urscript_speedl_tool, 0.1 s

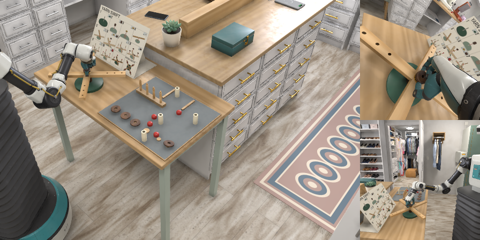R -487 1208 1650, 0 100 -1, -19 1 98, 19, tips 17 23 106, 17 70 107, 6 44 68, -10 40 61, -21 40 55. Base. Camera 2088, 1 69 73, 100 -2 0

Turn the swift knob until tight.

speedl(in_tool([0.000, 0.000, 0.000, -0.03, -0.01, 1.84]), a=5)
rq_move(244)
set_thumb([0.000, 0.000, 0.000])
set_index([0.000, 0.000, 0.000])
set_middle([0.000, 0.000, 0.000])
set_ring([0.000, 0.000, 0.000])
set_little([0.000, 0.000, 0.000])
set_base([0.000, 0.000, 0.00])
